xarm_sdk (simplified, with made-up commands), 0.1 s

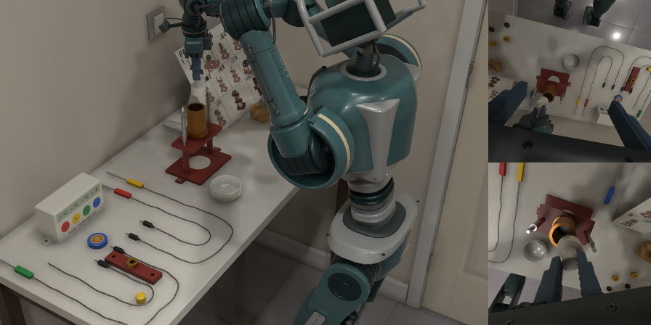R 543 -73 1159, -1 -1 -100, 51 -86 1, 21. L 352 -6 1386, 0 0 -100, 0 100 0, 110. Base. Camera -448 1280 2021, 43 -70 -57, -85 -52 0
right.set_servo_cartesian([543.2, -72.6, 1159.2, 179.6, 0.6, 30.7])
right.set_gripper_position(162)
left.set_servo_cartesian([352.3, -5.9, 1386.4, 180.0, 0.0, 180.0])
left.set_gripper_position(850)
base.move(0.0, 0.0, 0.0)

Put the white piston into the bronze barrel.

right.set_servo_cartesian([543.9, -60.5, 1133.2, 180.2, 0.1, 30.7])
right.set_gripper_position(85)
left.set_servo_cartesian([352.4, -6.6, 1386.3, 180.0, 0.0, 180.0])
base.move(0.0, -0.1, 0.0)
